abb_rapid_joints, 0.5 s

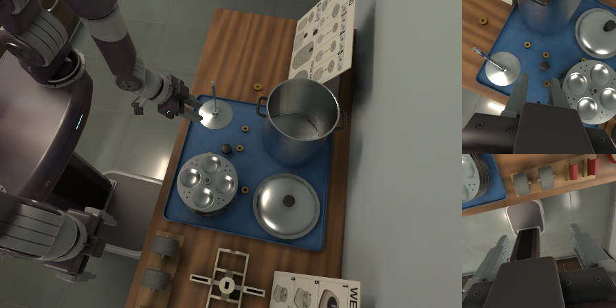R joints 1 3 10 129 0 38 -1, 333 -196 341, 0 0 -100, 0 -100 0, 94. L joints -5 16 33 131 24 -35 -1, 404 210 229, 55 18 -81, 31 -95 -1, 34. Torso joints 827. Base. Camera 606 -194 971, -10 37 -92, 97 24 0
T_ROB_R: MoveAbsJ [1.5,2.7,10.4,128.5,-0.2,38.4,-1.4], vmax, fine, tool0;
T_ROB_R: g_MoveTo 94.0;
T_ROB_L: MoveAbsJ [-5.2,15.5,33.1,131.0,23.8,-35.2,-0.9], vmax, fine, tool0;
T_ROB_L: g_MoveTo 34.0;
Set_torso [826.6];
Set_base [0.0,0.0,0.0];

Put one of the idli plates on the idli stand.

T_ROB_R: MoveAbsJ [1.6,2.7,10.4,128.5,0.0,38.4,-1.5], vmax, fine, tool0;
T_ROB_L: MoveAbsJ [-29.1,31.9,30.0,116.7,53.2,-39.2,-2.5], vmax, fine, tool0;
Set_base [0.0,-0.1,0.0];
